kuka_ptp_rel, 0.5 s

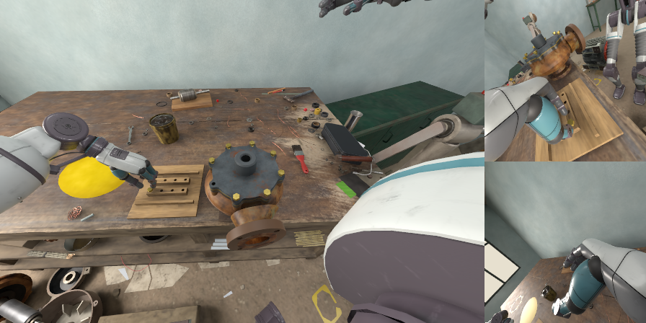R joints 33 137 -50 88 -134 -66 -34, 546 -679 507, 31 87 -38, 94 -34 -2, 84, tips 21 6 153, 30 110 155, 6 110 155. L joints 106 34 -86 89 117 -76 -77, 673 19 72, -3 -2 -100, 59 80 -3, 12, tips 22 -35 153, 23 -81 155, 9 -54 93. Torso joints 425. Base. Head -38 48. Camera 202 -49 557, 53 -42 -74, -62 -78 0

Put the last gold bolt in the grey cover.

R: PTP_REL {A1 0.07, A2 0.02, A3 -0.06, A4 0.03, A5 0.00, A6 -0.03, A7 -0.01}
R: GRIP(83.5)
L: PTP_REL {A1 -1.76, A2 -0.29, A3 -0.12, A4 -0.72, A5 -1.23, A6 0.77, A7 -1.03}
